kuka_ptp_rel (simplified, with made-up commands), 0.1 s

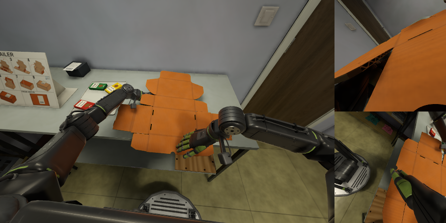R joints 65 46 -76 130 74 -80 1, 313 -117 860, -6 -34 -94, 17 93 -34, 30, tips 56 104 74, 27 143 97, 5 153 102, -22 139 102, -40 124 84. L joints 59 24 -61 43 116 -57 -79, 620 117 785, 9 -31 -94, -31 89 -33, 28, tips 55 -104 75, 26 -141 100, 5 -153 102, -18 -145 98, -40 -124 84. Torso joints 384. Base. Head 6 49. Camera 101 8 1350, 66 7 -75, 10 -99 0

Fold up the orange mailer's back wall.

R: PTP_REL {A1 -0.51, A2 1.09, A3 1.55, A4 0.27, A5 -0.79, A6 2.03, A7 2.73}
R: SET_ring({ring_x 2.1, ring_y 2.5, ring_z -2.0})
L: PTP_REL {A1 0.01, A2 -0.02, A3 0.01, A4 -0.06, A5 0.01, A6 -0.02, A7 -0.04}
L: GRIP(28.5)
